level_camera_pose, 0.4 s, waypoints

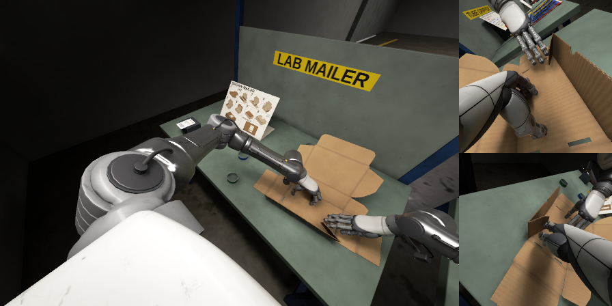R 505 669 178, 20 97 -14, -80 24 56, 39, tips 30 105 101, 28 154 106, 4 166 109, -19 156 106. L 359 698 369, 1 100 1, -88 0 48, 72, tips 12 -8 134, 25 -94 135, 6 -97 135, -12 -97 131. Base. Camera 1566, 0 72 70, 100 0 0
R626667294520597486420524556039t500500500i500500500m500500500r500500500 L590675342501600501412500548072t500500500i500500500m500500500r500500500 B500500500

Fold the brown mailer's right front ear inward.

R636664288519597485425525561041i501503496m501500501 L588679342500600500412500548071m501501500
